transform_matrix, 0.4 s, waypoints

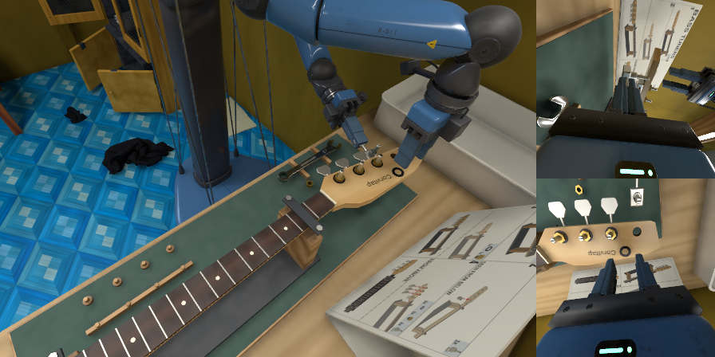R 598 19 202, 0 0 -100, 12 99 0, 35. L 466 82 98, 92 -33 -23, 22 -8 97, 4. Base. Camera 697 -456 605, -44 44 -78, 66 75 6
right matrix: -0.993 0.121 -0.003 0.598 0.121 0.993 0.001 0.019 0.003 0.001 -1.000 0.202; gripper: 0.035
left matrix: 0.339 0.215 0.916 0.466 0.941 -0.080 -0.330 0.082 0.002 0.973 -0.230 0.098; gripper: 0.004
base: 0.000 0.000 0.000

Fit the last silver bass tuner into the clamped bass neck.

right matrix: -0.992 0.122 -0.002 0.597 0.122 0.992 -0.001 0.020 0.002 -0.001 -1.000 0.202
left matrix: 0.339 0.261 0.904 0.500 0.941 -0.091 -0.326 0.070 -0.003 0.961 -0.277 0.091; gripper: 0.000
